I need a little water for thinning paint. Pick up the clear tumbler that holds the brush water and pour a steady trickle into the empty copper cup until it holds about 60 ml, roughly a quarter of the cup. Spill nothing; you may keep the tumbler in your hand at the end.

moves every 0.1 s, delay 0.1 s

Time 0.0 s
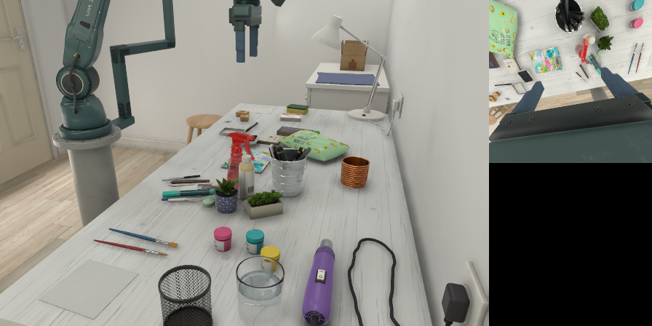C523 R501535504500600500472500404110

hold
R500501496
R500502491499501499500
R501505480498503498500
R501508468497505497500
R502512456496507496500
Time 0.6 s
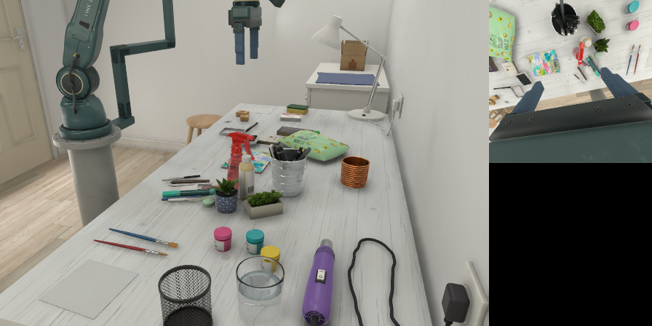C523 R501536499502600498469499405110

R502515448495508495500
R502517444494509495500
R502518443494509495500
R502519444494510494500
R501521444493510494500
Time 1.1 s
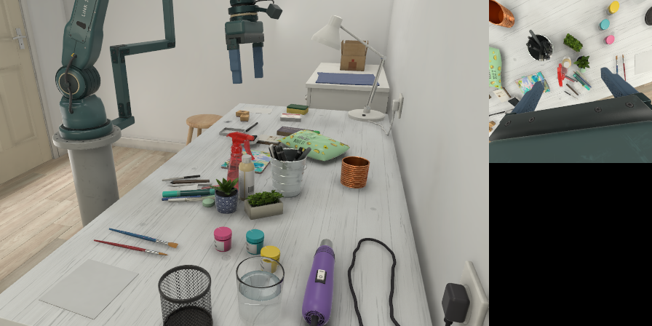C523 R502544472509599489456494411110

R501522444493510494500
R502523444493510494500
R502524445493510493500
R502525446493511493500
R501526447493511493500
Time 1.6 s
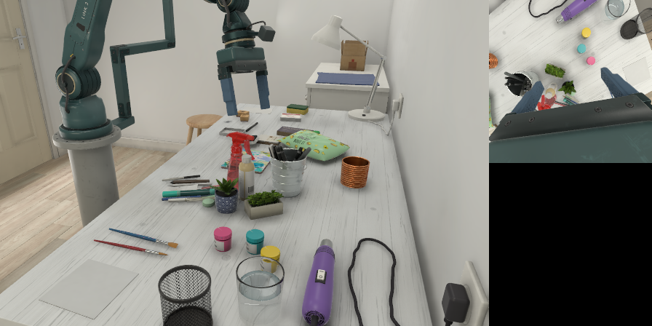C523 R503556443517596475440490421110

R501527448492512493500
R501529448492512492500
R502530449492513492500
R502532450491514492500
R502533451490514491500
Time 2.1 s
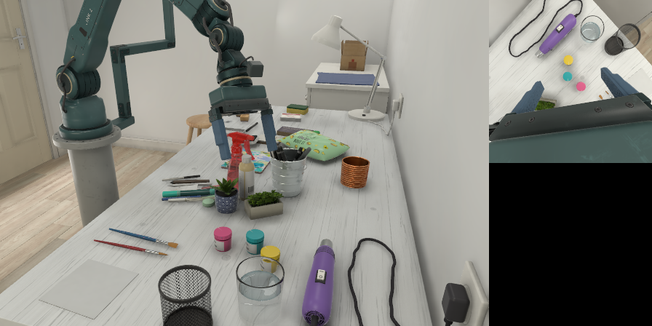C523 R503571417521589459423489437110

R501534454490514491500
R501533458491515491500
R501531463491515491500
R502530468490515490500
R502527476490514491500
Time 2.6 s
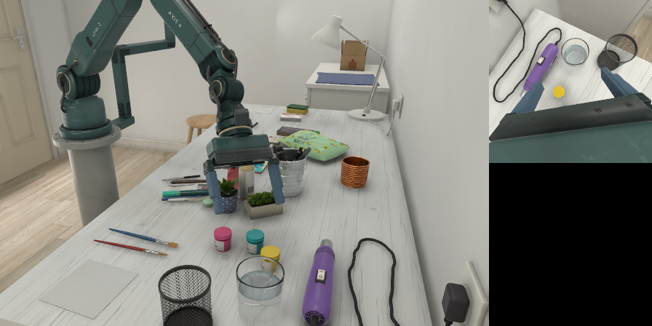C523 R503587395520577440408494461110

R501523482491513492500
R501518488494509494500
R502515493497505497500
R501511496499502499500
hold
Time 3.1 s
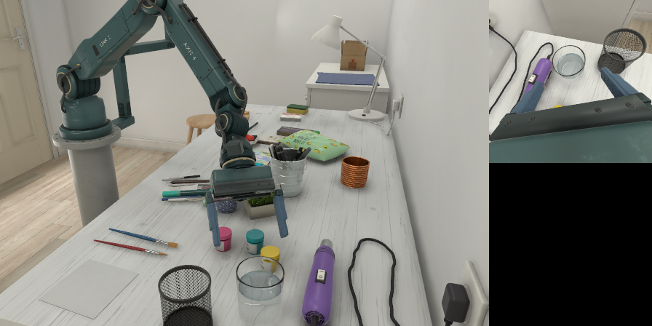C523 R503598388517568429403500477110

hold
hold
R501503498
R502507495
R503513489
R505519484
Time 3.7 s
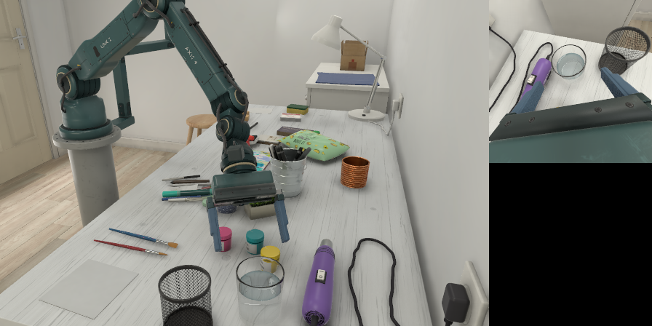C523 R503599387517568429403500477110

R506525478
R507528475
R506527476
R505523480
R504516486500499499500
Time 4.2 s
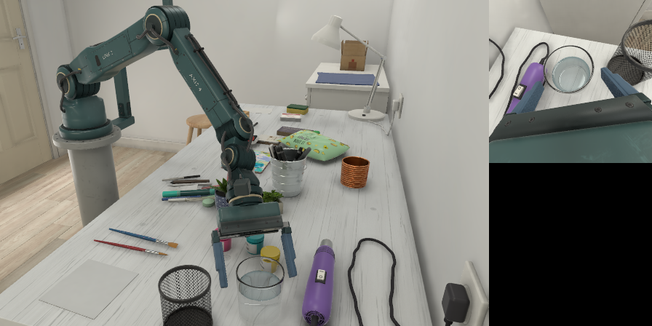C523 R506611376516568429403500477110

R503510492
R501505496
hold
hold
hold
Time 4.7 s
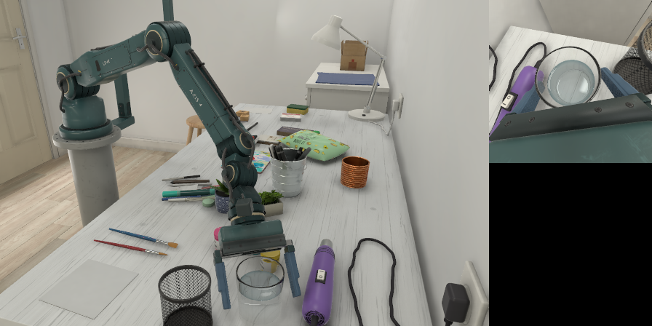C523 R507616371518568429403500476110

R500500500500500500460
R500500500500500500460
R500500500500500500460
hold
R500500500500500500460
R500500500500500500490
R500498500500500500490
